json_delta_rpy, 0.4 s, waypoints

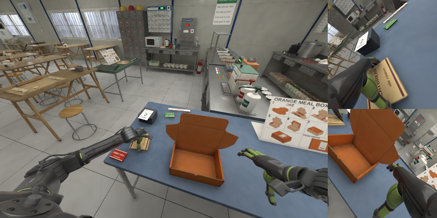R 377 -254 157, -1 0 -100, 94 34 -1, 96, tips 15 -36 106, 21 130 107, 4 130 108, -13 131 104, -31 125 83. L 495 294 6, 1 0 -100, -98 -19 -1, 96, tips 15 27 114, 21 -115 119, 4 -119 117, -12 -114 118, -28 -108 100. Base. Camera 105 25 626, 76 23 -61, 29 -96 0

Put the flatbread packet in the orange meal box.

{"right": {"position": {"x": -0.2, "y": -0.1, "z": 0.1}, "rotation": {"roll": 0.0, "pitch": 0.1, "yaw": 0.0}, "thumb": {"thumb_x": -0.3, "thumb_y": -0.2, "thumb_z": 0.8}, "index": {"index_x": -0.1, "index_y": -0.5, "index_z": 0.3}, "middle": {"middle_x": 0.1, "middle_y": -0.2, "middle_z": 0.1}, "ring": {"ring_x": 0.1, "ring_y": 0.0, "ring_z": -0.1}, "little": {"little_x": 0.3, "little_y": 0.2, "little_z": 0.0}}, "left": {"position": {"x": -29.9, "y": -38.8, "z": 0.7}, "rotation": {"roll": -0.1, "pitch": 0.1, "yaw": -1.8}, "thumb": {"thumb_x": -0.5, "thumb_y": -6.9, "thumb_z": 2.3}, "index": {"index_x": 0.0, "index_y": 9.8, "index_z": 4.4}, "middle": {"middle_x": 0.0, "middle_y": 7.2, "middle_z": 3.4}, "ring": {"ring_x": 0.0, "ring_y": 4.0, "ring_z": 1.0}, "little": {"little_x": -0.3, "little_y": 1.9, "little_z": 1.7}}, "base": {"forward": 0.1, "left": 0.1, "turn_left": 0.0}}
